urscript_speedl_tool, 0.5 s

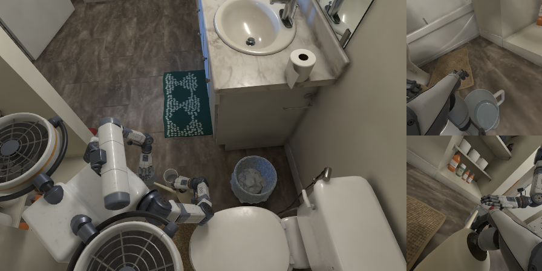R -196 1441 443, -28 96 6, -94 -28 20, 0, tips 16 48 122, 23 59 123, 5 59 122, -12 52 117, -27 62 109. L -433 1437 585, -26 97 -1, -4 0 100, 96, tips 15 36 107, 21 -130 107, 4 -130 108, -13 -131 104, -30 -123 86. Camera 1645, -2 87 49, 100 3 0

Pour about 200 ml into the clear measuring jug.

speedl(in_tool([0.002, -0.028, 0.026, -0.26, -0.03, -0.01]), a=5) # right
rq_move(255) # right
set_thumb([0.000, 0.000, 0.000]) # right
set_index([0.000, 0.000, 0.000]) # right
set_middle([0.000, 0.000, 0.000]) # right
set_ring([0.000, 0.000, 0.000]) # right
set_little([0.000, 0.000, 0.000]) # right
speedl(in_tool([0.000, 0.000, 0.000, 0.00, 0.00, 0.00]), a=5) # left
rq_move(0) # left
set_thumb([0.000, 0.000, 0.000]) # left
set_index([0.000, 0.000, 0.000]) # left
set_middle([0.000, 0.000, 0.000]) # left
set_ring([0.000, 0.000, 0.000]) # left
set_little([0.000, 0.000, 0.000]) # left
